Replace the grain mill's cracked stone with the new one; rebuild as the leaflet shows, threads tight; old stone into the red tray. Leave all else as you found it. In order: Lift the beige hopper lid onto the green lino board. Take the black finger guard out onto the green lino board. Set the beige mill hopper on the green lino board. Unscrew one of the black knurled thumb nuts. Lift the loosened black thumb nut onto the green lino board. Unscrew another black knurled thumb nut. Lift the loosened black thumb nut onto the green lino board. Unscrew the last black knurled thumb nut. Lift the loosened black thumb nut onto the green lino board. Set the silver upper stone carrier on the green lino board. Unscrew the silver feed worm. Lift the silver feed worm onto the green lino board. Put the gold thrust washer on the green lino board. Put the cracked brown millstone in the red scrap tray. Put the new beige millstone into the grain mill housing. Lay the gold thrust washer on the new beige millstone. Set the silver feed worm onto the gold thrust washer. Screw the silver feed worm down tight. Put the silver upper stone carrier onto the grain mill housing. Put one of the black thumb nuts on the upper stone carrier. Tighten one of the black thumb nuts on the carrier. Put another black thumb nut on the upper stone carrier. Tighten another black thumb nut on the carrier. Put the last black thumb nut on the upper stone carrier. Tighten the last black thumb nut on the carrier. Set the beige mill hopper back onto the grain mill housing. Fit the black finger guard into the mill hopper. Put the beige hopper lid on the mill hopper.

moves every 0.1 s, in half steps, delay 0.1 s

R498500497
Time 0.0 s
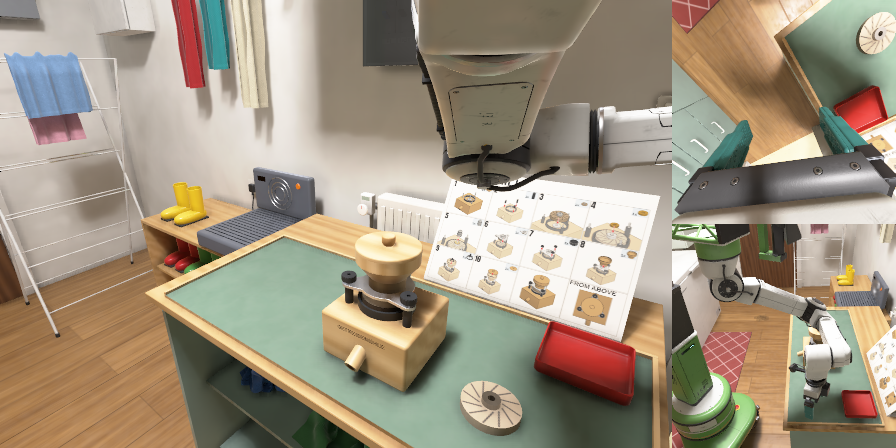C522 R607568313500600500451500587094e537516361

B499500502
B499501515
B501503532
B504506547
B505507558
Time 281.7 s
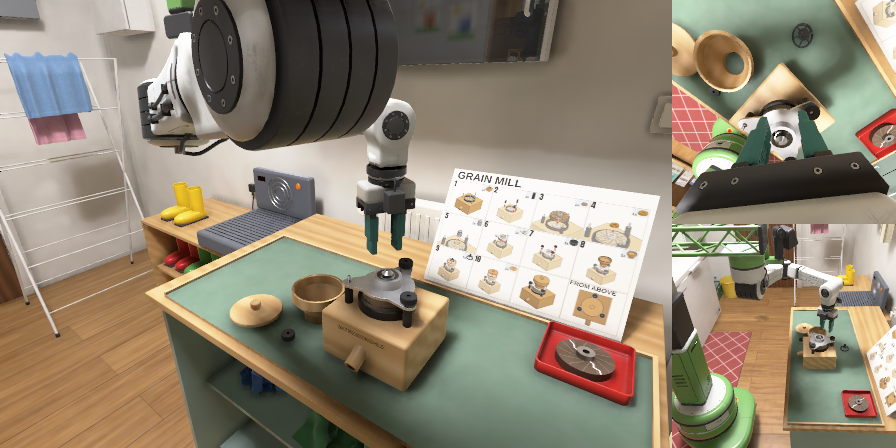C522 R514578409500600501588499547040e427513385

R403526488498386501500e459542448
R405532486500386500500e464546445
R408538487500386500500e470550443
R409542488500388500500
R412550489499388498500
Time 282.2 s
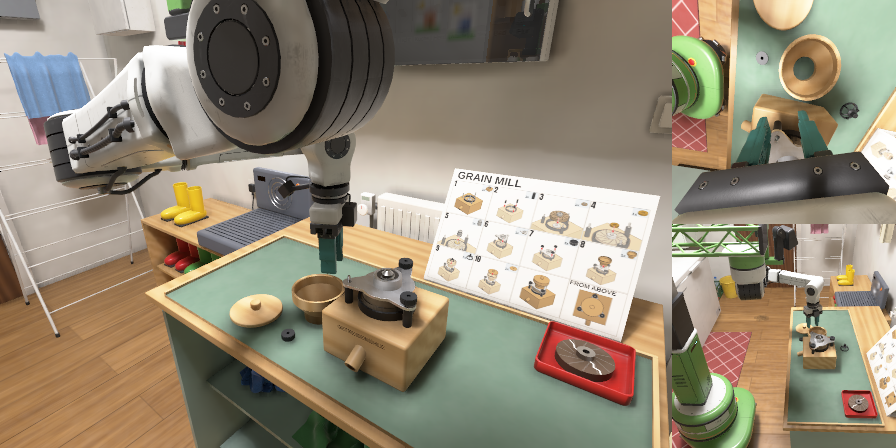C522 R490586406500600501504499600040e411523362

R419558488500386500500
R428568491500396500500
R444578492500420500500
R462580493500446500500
R482566496500474500500
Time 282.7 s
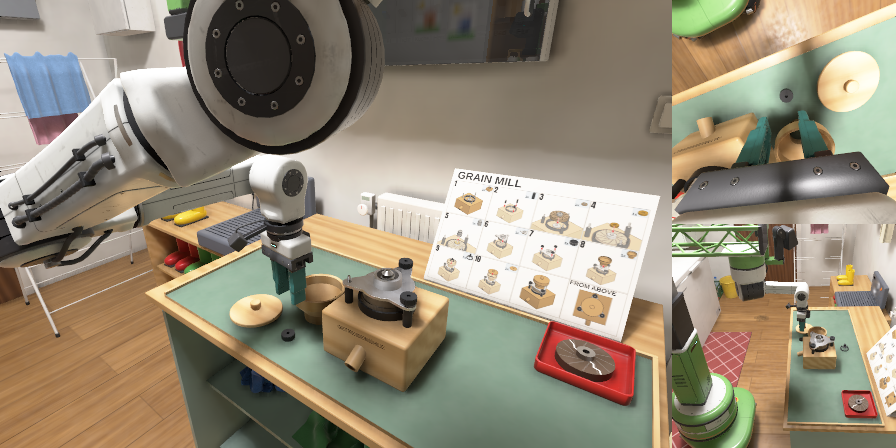C522 R472603404501600500425500567040e408538342

R493546498e527524532
R499524498
R497510500
hold
hold
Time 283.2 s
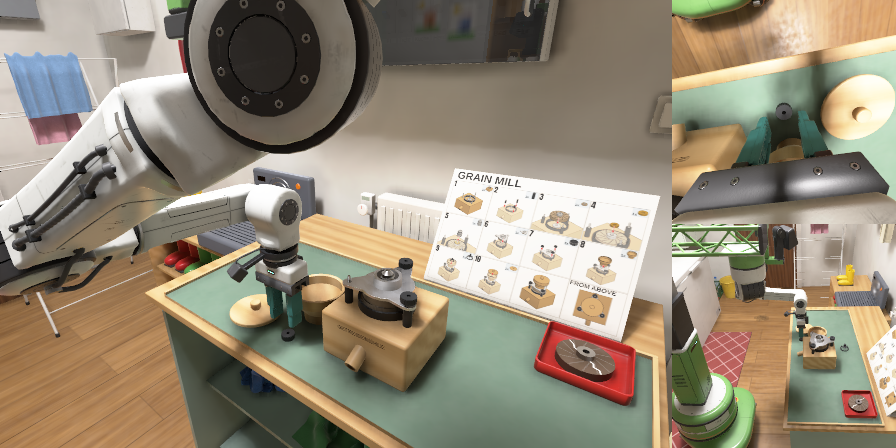C522 R471612404501600500421500561040e409540341

hold
R499518498
R500538500501502502500
R499550498
R499546498
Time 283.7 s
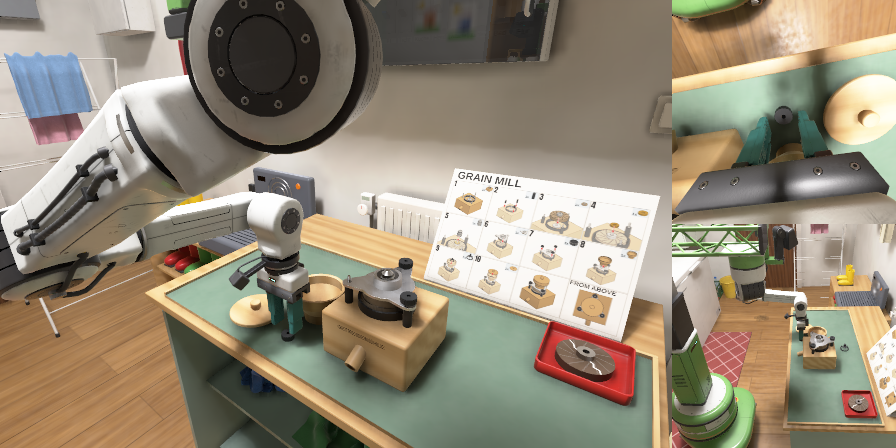C522 R471619404500600500422500562040e411543341

R499532498500500500500
R499516498500500500478
hold
hold
hold
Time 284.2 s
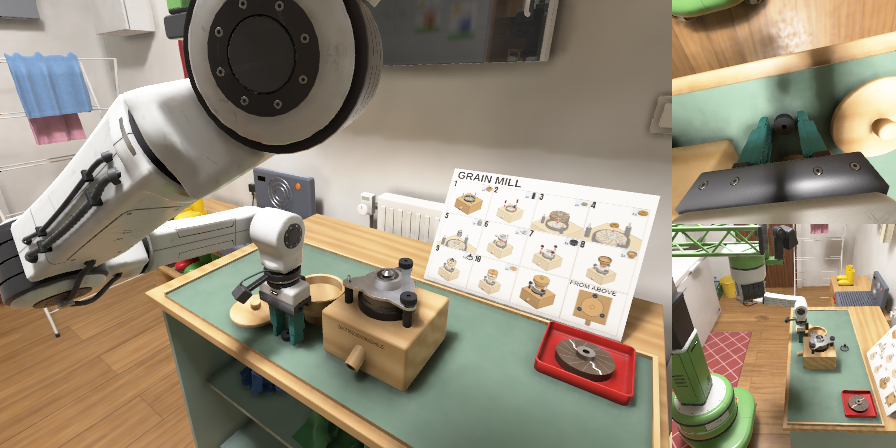C522 R471623404500600500422500562029e412545341

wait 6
R497500500
hold
hold
hold
R497482500
R499462498500496500500
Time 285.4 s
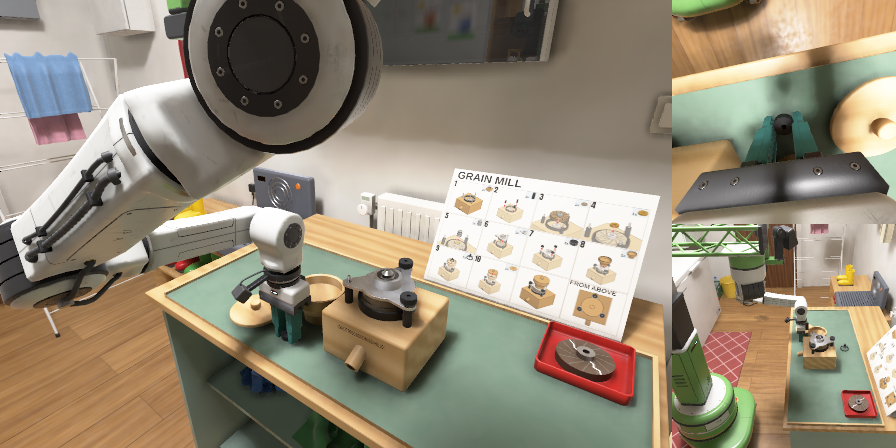C522 R471623404500600500422500562026e412544341

R503438498500476500500
R510422497500450500500
R519418496500424500500
R531422494499406498500
R540428493499398498500
